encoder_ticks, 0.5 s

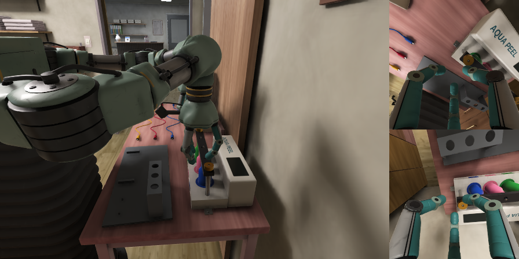R joints 89 25 -78 79 -139 126 135, 577 -147 194, 0 0 -100, 59 81 0, 38, tips 0 -27 147, 24 13 146, -23 15 147. L joints 85 25 -72 80 131 -132 -99, 577 149 195, 0 0 -100, 94 -35 0, 38, tips 0 27 146, 23 -14 146, -24 -13 146. Torso joints 362. Base. Camera 528 -599 475, 8 91 -42, 100 -8 2
3055,2338,1162,2951,472,3481,3586,38,0,-27,147,24,13,146,-23,15,147,3019,2334,1230,2953,3536,544,920,38,0,27,146,23,-14,146,-24,-13,146,362,0,0,2048

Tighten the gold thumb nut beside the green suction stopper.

3079,2425,1177,3109,496,3538,3629,39,0,-27,147,24,12,146,-23,14,147,3073,2430,1191,3111,3633,546,1001,39,0,27,146,23,-13,146,-24,-13,147,361,0,0,2048
